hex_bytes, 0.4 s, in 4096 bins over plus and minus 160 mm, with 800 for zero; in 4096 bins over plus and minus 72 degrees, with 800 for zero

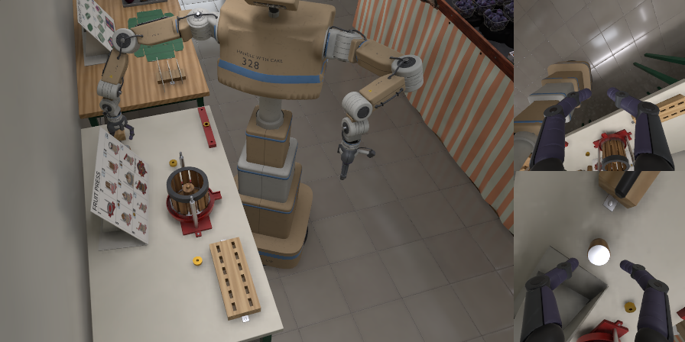R -581 1447 1363, 0 100 0, 69 -1 73, 64, tips 0 -40 146, 0 40 146. L 325 1225 1013, 0 100 0, -23 0 -97, 24, tips 0 20 146, 0 -20 147. Base. Camera 1537, 1 77 64, 100 -1 0

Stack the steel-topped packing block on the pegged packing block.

7FD7FF8178008008007E58008008008008008008027FC7FF800800800CF6800800800800800800800800800
